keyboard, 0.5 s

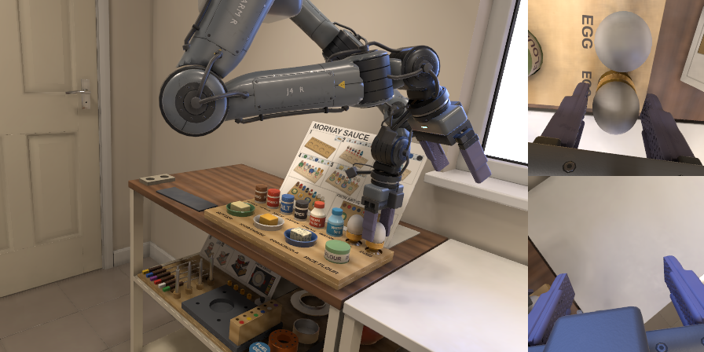R 370 158 717, 61 79 9, 25 -9 -96, 94. L 306 380 913, 0 100 0, 78 0 63, 54. Base. Camera 453, 2 27 96, 100 -9 0

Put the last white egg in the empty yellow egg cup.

L> a2 r44 s3
